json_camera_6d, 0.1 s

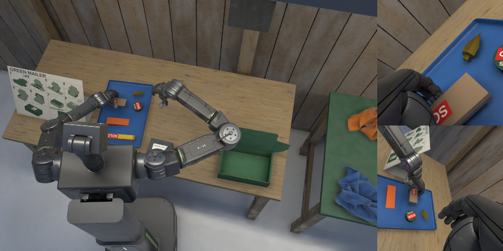R -132 -125 1662, 2 43 90, -72 -62 31, 68, tips 13 -1 105, 18 80 105, 3 80 105, -11 80 103, -23 81 90. L -415 -138 2018, 2 42 91, -23 88 -41, 40, tips 13 -12 105, 18 -65 105, 3 -65 105, -10 -64 102, -23 -60 92. Base. Camera 2594, -2 -43 -90
{"right": {"position": [-0.132, -0.125, 1.662], "rotation": [-0.697, 0.655, -0.290, -0.716, -0.623, 0.314], "gripper": 0.068, "thumb": [0.013, -0.001, 0.105], "index": [0.018, 0.080, 0.105], "middle": [0.003, 0.080, 0.105], "ring": [-0.011, 0.080, 0.103], "little": [-0.023, 0.081, 0.090]}, "left": {"position": [-0.415, -0.138, 2.018], "rotation": [0.973, 0.198, -0.119, -0.230, 0.884, -0.408], "gripper": 0.040, "thumb": [0.013, -0.012, 0.105], "index": [0.018, -0.065, 0.105], "middle": [0.003, -0.065, 0.105], "ring": [-0.010, -0.064, 0.102], "little": [-0.023, -0.060, 0.092]}, "base": [0.000, 0.000, 0.000]}

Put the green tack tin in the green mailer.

{"right": {"position": [-0.161, -0.128, 1.719], "rotation": [-0.735, 0.620, -0.274, -0.677, -0.658, 0.329], "gripper": 0.076, "thumb": [0.013, -0.005, 0.104], "index": [0.018, 0.083, 0.105], "middle": [0.003, 0.083, 0.105], "ring": [-0.011, 0.084, 0.103], "little": [-0.023, 0.083, 0.088]}, "left": {"position": [-0.419, -0.153, 1.978], "rotation": [0.972, 0.201, -0.121, -0.234, 0.883, -0.407], "gripper": 0.025, "thumb": [0.012, -0.037, 0.098], "index": [0.018, -0.051, 0.102], "middle": [0.004, -0.059, 0.104], "ring": [-0.010, -0.059, 0.101], "little": [-0.023, -0.060, 0.092]}, "base": [0.000, 0.000, 0.000]}
